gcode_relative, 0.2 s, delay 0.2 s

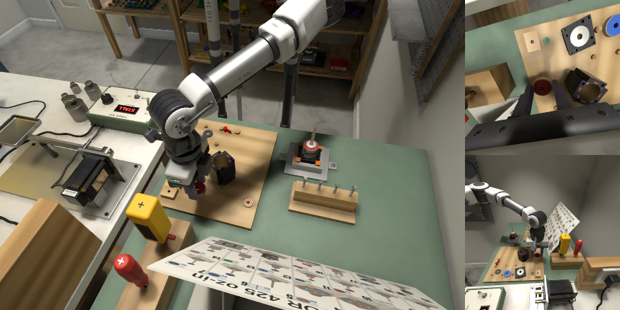R 810 45 78, 0 1 -100, -100 -1 0, 37. Base. Camera 1103 255 612, -58 -23 -78, -29 96 -7

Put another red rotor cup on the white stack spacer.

G91 G1 X-28.3 Y34.2 Z21.1 A0.0 B0.0 C0.0 S33.7
